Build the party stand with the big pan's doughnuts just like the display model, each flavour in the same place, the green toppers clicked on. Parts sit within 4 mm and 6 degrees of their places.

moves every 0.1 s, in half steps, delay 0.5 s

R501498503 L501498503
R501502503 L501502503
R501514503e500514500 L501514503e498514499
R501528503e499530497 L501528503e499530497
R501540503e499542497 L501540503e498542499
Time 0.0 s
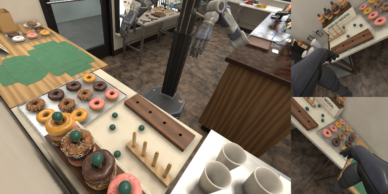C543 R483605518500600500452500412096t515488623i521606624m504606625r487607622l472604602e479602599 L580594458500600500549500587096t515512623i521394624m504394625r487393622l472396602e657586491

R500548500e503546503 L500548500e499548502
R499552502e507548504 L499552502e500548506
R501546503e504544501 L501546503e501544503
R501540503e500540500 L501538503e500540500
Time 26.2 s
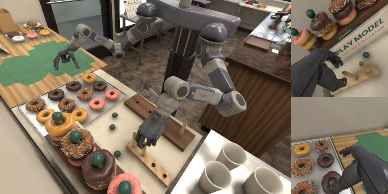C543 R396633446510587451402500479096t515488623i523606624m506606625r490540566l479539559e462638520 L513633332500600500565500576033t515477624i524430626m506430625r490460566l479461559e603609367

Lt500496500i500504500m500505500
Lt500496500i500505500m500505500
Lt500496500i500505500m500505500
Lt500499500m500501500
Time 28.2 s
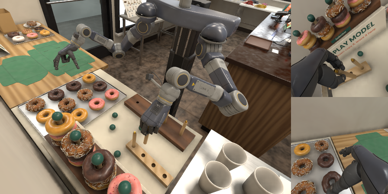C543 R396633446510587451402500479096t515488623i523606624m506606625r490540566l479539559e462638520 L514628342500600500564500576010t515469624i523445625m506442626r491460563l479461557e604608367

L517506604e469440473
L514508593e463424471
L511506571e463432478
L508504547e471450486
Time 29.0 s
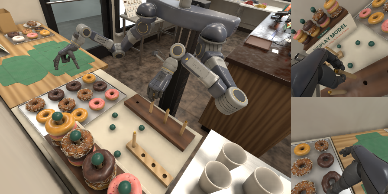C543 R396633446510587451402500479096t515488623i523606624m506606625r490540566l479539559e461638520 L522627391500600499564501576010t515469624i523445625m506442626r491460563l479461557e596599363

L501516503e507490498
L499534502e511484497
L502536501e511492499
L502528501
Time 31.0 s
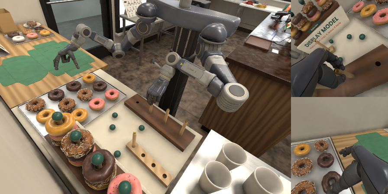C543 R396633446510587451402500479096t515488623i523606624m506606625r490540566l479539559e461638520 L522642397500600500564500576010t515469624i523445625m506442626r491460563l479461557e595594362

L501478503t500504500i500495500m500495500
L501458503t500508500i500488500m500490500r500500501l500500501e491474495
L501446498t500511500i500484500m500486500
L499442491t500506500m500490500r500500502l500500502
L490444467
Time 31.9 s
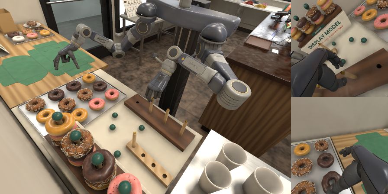C543 R396633446510587451402500479096t515488623i523606624m506606625r490540566l479539559e461638520 L522633396500600500564500576036t515480624i523430625m506429626r491460564l479461558e594590361

L465502400e510508503
L465508399e502508501
L465512400e492510499
L467516407e488510498
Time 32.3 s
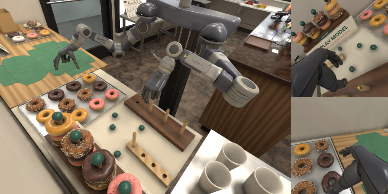C543 R396633446510587451402500479096t515488623i523606624m506606625r490540566l479539559e462638520 L516624382500600500565500576039t515480624i523427625m506426626r491460566l479461560e598586361

L471516419
L478514443
L486510464
L495506484
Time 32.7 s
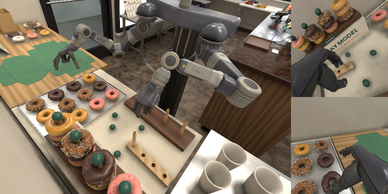C543 R396633446510587451402500479096t515488623i523606624m506606625r490540566l479539559e462638520 L508624360501600501564499576039t515480624i523426625m506426626r491460566l479461560e601587361

hold
hold
L501522503t500496500i500503500m500505499
L501546503497500501500t500495500i500504500m500506499
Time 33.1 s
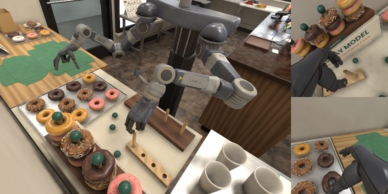C543 R396633446510587451402500479096t515488623i523606624m506606625r490540566l479539559e462638520 L502627344500600501564499576039t515480624i523426625m506426626r491460566l479461560e598589361

L502552501t500495500m500505500e507526504
L502546501t500496500i500504500m500504500e505520504
L502536501t500496500i500504500m500504500e499520504
L501524503t500496500i500504500m500505500e501514503
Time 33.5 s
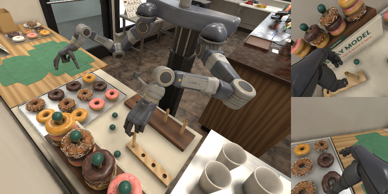C543 R396633446510587451402500479096t515488623i523606624m506606625r490540566l479539559e462638520 L502628343500600500565500576039t515480624i523427625m506426626r491460566l479461560e597589361

L501512503t500496500i500504500m500505500
Lt500496500i500504500m500505500
Lt500496500i500504500m500505500
Lt500496500i500504500m500505500
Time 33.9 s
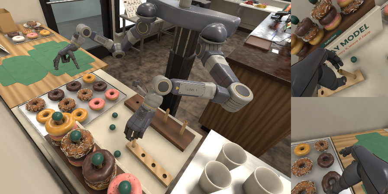C543 R396633446510587451402500479096t515488623i523606624m506606625r490540566l479539559e461638520 L502638343500600499565501576028t515475624i523431625m506433625r491460566l479461560e598594362

Lt500496500i500504500m500505500
Lt499500500i500504500m500500499
Li500504500m500499499
Li500504500
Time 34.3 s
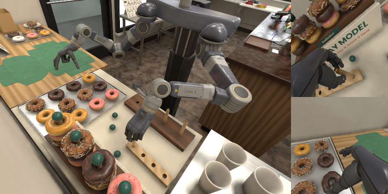C543 R396633446510587451402500479096t515488623i523606624m506606625r490540566l479539559e461638520 L501642343500600499565501576016t515469624i523437625m506440625r491460566l479461560e598596362

Li500505500
L502496501t501497499i500501500
L502478501t501495499l500500499
L503458503m500501500r499500499
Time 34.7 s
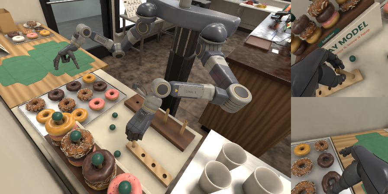C543 R396633446510587451402500479096t515488623i523606624m506606625r490540566l479539559e461638520 L501642343500600499565501576012t515468625i523442625m506442625r491460566l479461560e598596362

L503448511r499500498l500500498
L502446526i500502499e496470494
L501452555m500502499e489468494
L503460583
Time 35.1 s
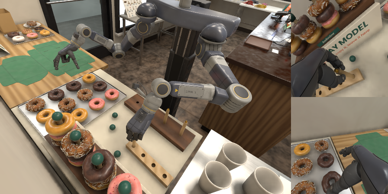C543 R396633446510587451402500479096t515488623i523606624m506606625r490540566l479539559e461638520 L501641343500600499565501576011t515468624i524444626m506441625r491460566l479461560e598596362

L504474600
L504486604
L504494606e461490496
L504498606e451488497
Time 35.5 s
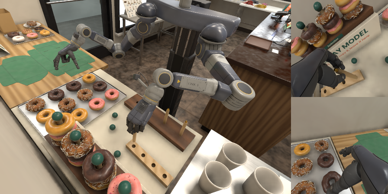C543 R396633446510587451402500479096t515488623i523606624m506606625r490540566l479539559e461638520 L502630347500600499564501576010t515467624i524444625m506440625r490460564l478461558e598591361

L504502606e441490500
L504504606
L506504607
L506506605e414484512
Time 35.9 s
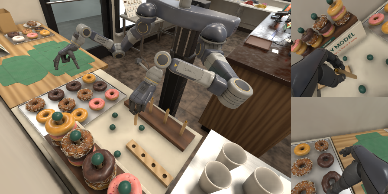C543 R396633446510587451402500479096t515488623i523606624m506606625r490540566l479539559e461638520 L502625368499600499564501576009t515467624i524444625m506441625r490460564l478461558e594588361

L503504595e415452515
L502504585e421438523
L503504564e443442520
L506504542e462458519
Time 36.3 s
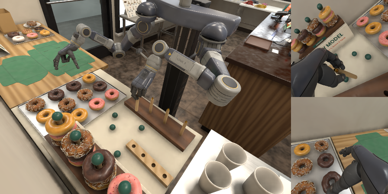C543 R396633446510587451402500479096t515488623i523606624m506606625r490540566l479539559e462637520 L503626391499600499564501576009t515467624i524444625m506441625r490460564l478461558e581586361

L504500520e486478506
Le497492501
hold
hold
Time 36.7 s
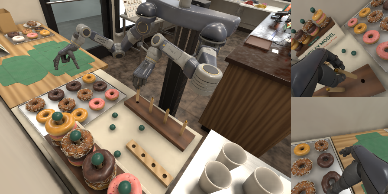C543 R396633447510587451402500479096t515488623i523606624m506606625r490540566l479539559e462638520 L503627411499600499565501576009t515467624i524444625m506441625r490460564l478461558e563578364

L505518497
L506536496
L506536496
L503528497
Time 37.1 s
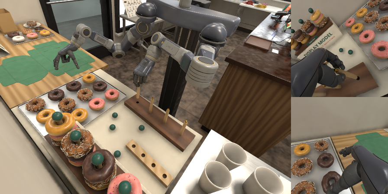C543 R396633446510587451402500479096t515488623i523606624m506606625r490540566l479539559e461638520 L503627415500600499565501576009t515467624i524444625m506441625r490460564l478461558e557572367

L503520499
L502514501
L503512503
L504512501
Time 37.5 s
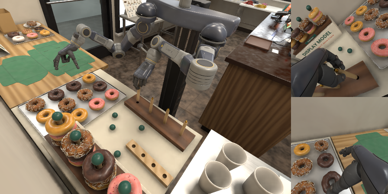C543 R396633447510587451402500479096t515488623i523606624m506606625r490540566l479539559e462638520 L503632414500600499565501576009t515467624i524444625m506441625r490460564l478461558e558574367

L502516501
L502518501e497504501
L501516503
L501510503
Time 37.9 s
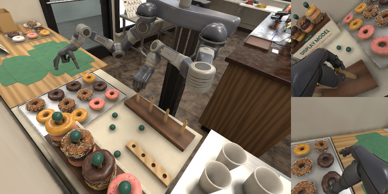C543 R396633446510587451402500479096t515488623i523606624m506606625r490540566l479539559e462638520 L503637414500600499564501576009t515467624i524444625m506441625r490460564l478461558e558577366

hold
hold
L502500501
hold
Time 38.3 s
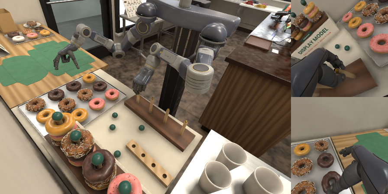C543 R396633446510587451402500479096t515488623i523606624m506606625r490540566l479539559e462638520 L503641414500600499565501576009t515467624i524444625m506441625r490460564l478461558e557579367

Lt500498500
Lt500499500i500501500m500501500
R504500499 L504502501t500501500i500499500m500499500
Lt500502500i500497500m500497500
L504498499t500503500i500496500m500496500
R502498501 L503478499t500504500i500495500m500495500
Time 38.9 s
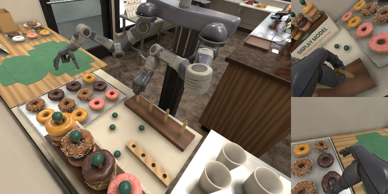C543 R396633446510587451402500479096t515488623i523606624m506606625r490540566l479539559e462638520 L503642414500600499565501576009t515467624i524444625m506441625r490460564l478461558e557579367

L502456501t500511500i500486500m500489500r500500501l500500501
L507442498t500510500i500486500m500489500r500500502e511468497
L513438494e521466492
L532436472l501500501e557470480
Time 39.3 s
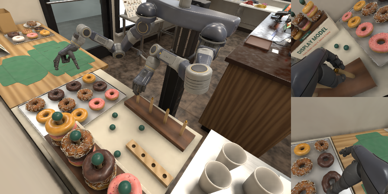C543 R396634446510587451402500479096t515488623i523606624m506606625r490540566l479539559e462638520 L503642414500600499565501576013t515469625i524442625m506439625r490460564l478461558e557579367

L555440453e595474472
L575452438e629484472
L583466432e649500481
L583476430e666512494
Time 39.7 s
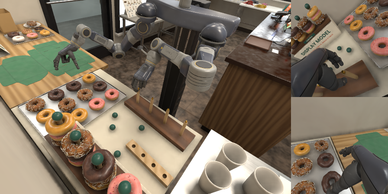C543 R396634446510587451402500479096t515488623i523606624m506606625r490540566l479539559e462638520 L504632414500600499565501576036t515479625i524428625m506427625r490460565l478461558e558575367

L583480430e672524515
L584482428e673538537
L584484428e664542559
L585486426e649548577
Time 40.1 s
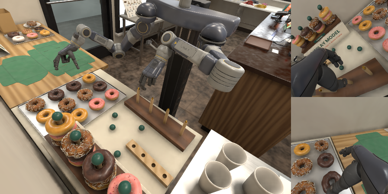C543 R396634446510587451402500479096t515488623i523606624m506606625r490540566l479539559e462638520 L516621403499600499565501576040t515480625i524426625m506426625r490460566l479461559e577570362

L586486427501500498500e631554588
L585486426e605554591
L584486428e581548587
L584488428500500500500e562540583
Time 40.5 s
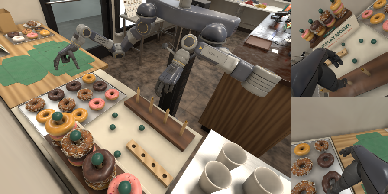C543 R396634446510587451402500479096t515488623i523606624m506606625r490540566l479539559e462638520 L534617387499600499565501576040t515480625i524426625m506426625r490460566l479461559e613575365

L584486428e544532571
L584486428e525530552
R502504501 L584486428e505548529
R505524497 L584486428e489560509
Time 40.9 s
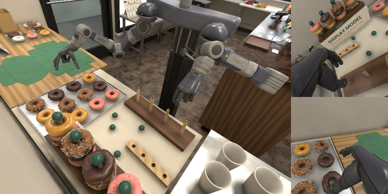C543 R396633446510587451402500479096t515488623i523606624m506606625r490540566l479539559e462638520 L552614371500600500565500576040t515480625i524426625m506426625r490460566l479461559e642586383

R510550495 L581488430e489540503
R513568494498502499500 L576488434e499508504
R514572494 L569486442
R511558497 L553488458
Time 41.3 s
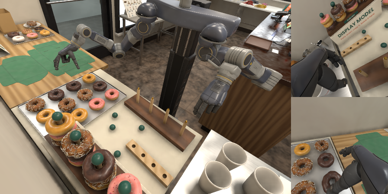C543 R396634446510587451402500479096t515488623i523606624m506606625r490540566l479539559e462638520 L570611355499600500565500576040t515480625i524426625m506426625r490460566l479461559e652594399

R507538498 L534492473
R503520499 L516496488
hold
hold
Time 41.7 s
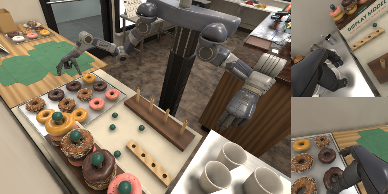C543 R398645445510586451402500480096t515488623i523606624m506606625r490540566l479539559e468643519 L587608340499600501565500576040t515480625i524426625m506426625r490460566l479461559e651602401

hold
hold
hold
L499498502
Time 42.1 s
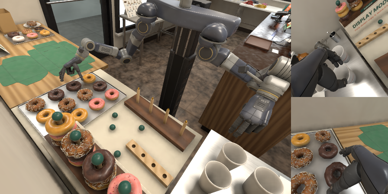C543 R399653444510586450402500480096t515488623i523606624m506606625r490540566l479539559e474647518 L593607335499600500565500576040t515480625i524426625m506426625r490460566l479461559e651602401

R499498504
Re494496506
hold
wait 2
R503520499
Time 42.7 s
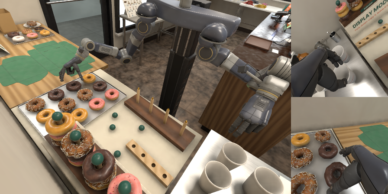C543 R399652444510586451402500480096t515488623i523606624m506606625r490540566l479539559e474647517 L593607335500600500565500576040t515480625i524426625m506426625r490460566l479461559e651601401

R503542497502498501500
R501550498
R500544500
R501532503
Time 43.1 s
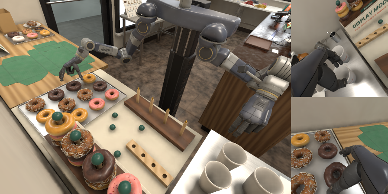C543 R399652444510586450402500480096t515488623i523606624m506606625r490540566l479539559e474646518 L593607335500600500565500576040t515480625i524426625m506426625r490460566l479461559e651601401

R501520503
hold
hold
hold
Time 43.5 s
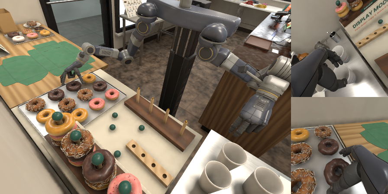C543 R399659443510587451402500479096t515488623i523606624m506606625r490540566l479539559e477648517 L593607335500600500565500576040t515480625i524426625m506426625r490460566l479461559e651601401

R501500503t500505501i500492501m500495500
R501502503
Rt500505501i500493500m500495500
R499500502t500506500i501495500m500495500
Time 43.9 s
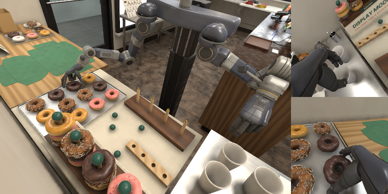C543 R399665443510587451402500479096t515488623i523606624m506606625r490540566l479539559e479649517 L593607335500600500565500576040t515480625i524426625m506426625r490460566l479461559e651601401

Rt500506500i501497500m500495500
Rt500501500i500500501m500495500
Rt500503501i500497501m500499500
Rt500508501i499495500m500498500r500501499l500500499
Rt500511501i500494500m500497500r500500497l500500497
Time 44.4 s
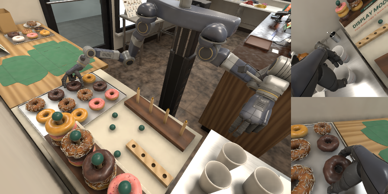C543 R399665443510587451402500479091t515493624i523597625m506601625r490540566l479539559e480649517 L593607335500600500565500576040t515480625i524426625m506426625r490460566l479461559e651601401

Ri500496500
Ri500495501r500500497l501500497
R501496503m500496500r500500497
R501476503t501507501r500500497l501501498
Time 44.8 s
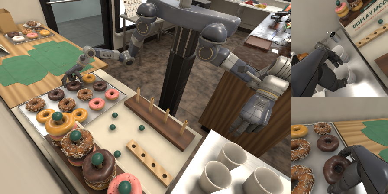C543 R399665443510587451402500479087t515494624i524596626m506598625r490540566l479539559e480649517 L593607335500600500565500576040t515480625i524426625m506426625r490460566l479461559e651601401

R506452500
R529438488r500501497l500501498e482490505
R552436475
R573448463
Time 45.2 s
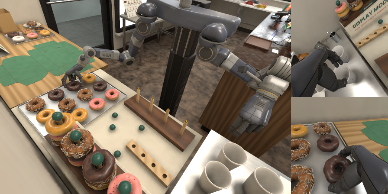C543 R399665443510587451402500479084t515498624i524595625m506598625r490540562l479539556e480649517 L593607335500600500565500576040t515480625i524426625m506426625r490460566l479461559e651601401

R587462457
R592470454t501507501i499494500m500496500r499501499l500501499
R592476454e512508483
R592480454e507506483
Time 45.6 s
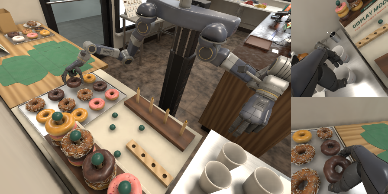C543 R402656442510587451402500479082t515498624i524594625m506597625r490540560l479540554e477648517 L593607335500600500565500576040t515480625i524426625m506426625r490460566l479461559e651601401

R592480454e502504480
R595480453e495500475
R595480453e486496470
R592480454e477494465
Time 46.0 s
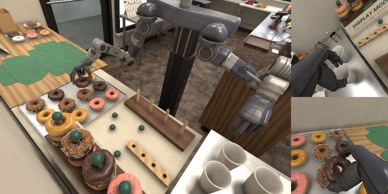C543 R422647432510587451402500479080t515499624i524593625m506595625r490541558l479541552e480650513 L593607335500600500565500576040t515480625i524426625m506426625r490460566l479461559e651601401

R592480456e470488457
R592480454t500508500i500495500m500497500r500501500e465484445
R592478454e465478432
R592478454e469474421
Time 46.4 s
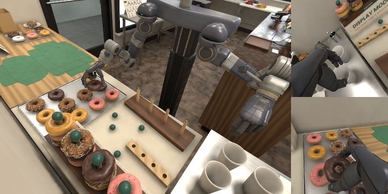C543 R440643422510587451402500480079t515499624i523593625m506595625r490541558l478542552e481651509 L593607335500600500565500576040t515480625i524426625m506426625r490460566l479461559e651601401

R592478454e478472413
R592478454e490470406
R589478457e503468406
R577482464e511472420
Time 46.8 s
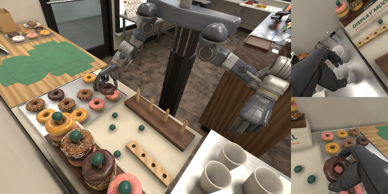C543 R463638411510587451402500479078t515500624i523592625m506594625r490542558l478542552e475649500 L593607335500600500565500576040t515480625i524426625m506426625r490460566l479461559e651601401

R564484472e525482436
R557484474e565508454
R560484471e610528464
R569486468e622522466
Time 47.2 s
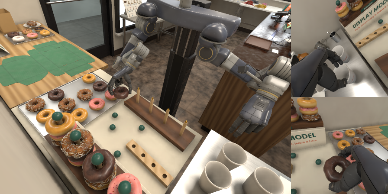C543 R483634400510587451402500479077t515501624i523592625m506594625r490542558l478542552e470642481 L593607334500600500565500576040t515480625i524426625m506426625r490460566l479461559e651601401

R581486465e608504463
R588482461t500508501i501493501m500495500e593488460
R591482458e582476459
R594482457e572468460
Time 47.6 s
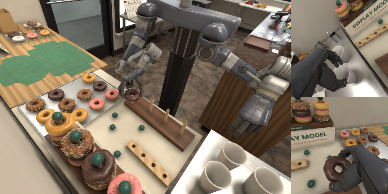C543 R496630394510587451402500479076t515501624i523592625m506594625r490542558l478542552e478639466 L593607334500600500565500576040t515480625i524426625m506426625r490460566l479461559e651601401

R596484455
R596486455
R594490457
R594496457
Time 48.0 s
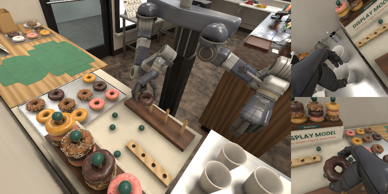C543 R515627384510587452402500479075t515501624i524591625m506592625r490542558l478542552e502641458 L593607334500600500565500576040t515480625i524426625m506426625r490460566l479461559e651601401

R593500458
R586504462
R571506468
R551508479t502508500i499495500m500498500
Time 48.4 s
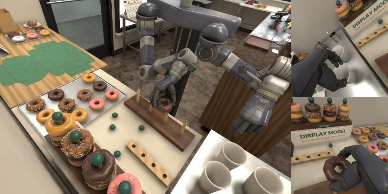C543 R536624373510587452402500480074t514502624i525590626m506592625r490542558l478542552e516632449 L593607334500600500565500576040t515480625i524426625m506426625r490460566l479461559e651601401

R531506487
hold
hold
hold
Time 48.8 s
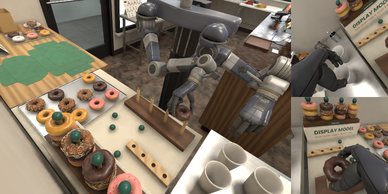C543 R553625365510587452402500480074t514502625i525590626m506591625r490542558l478542552e529622444 L593607334500600500565500576040t515480625i524426625m506426625r490460566l479461559e651601401

hold
hold
R499518504
R497542503
